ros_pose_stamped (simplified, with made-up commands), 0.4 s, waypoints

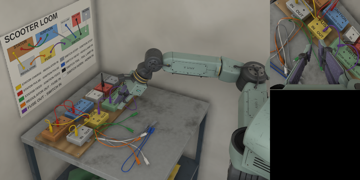R 791 -67 121, 45 28 -85, 79 -58 23, 17. Base. Camera 67 708 892, 53 -64 -56, -77 -64 -1
pose: {position: {x: 0.7910, y: -0.0670, z: 0.1212}, orientation: {x: -0.843, y: -0.460, z: -0.278, w: 0.017}}
gripper: {position: 0.0173}
base: {forward: 0.0000, left: 0.0000, turn_left: 0.000}

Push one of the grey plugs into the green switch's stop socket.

pose: {position: {x: 0.7526, y: -0.0856, z: 0.1051}, orientation: {x: -0.761, y: -0.628, z: -0.160, w: 0.004}}
base: {forward: -0.0001, left: 0.0000, turn_left: 0.000}
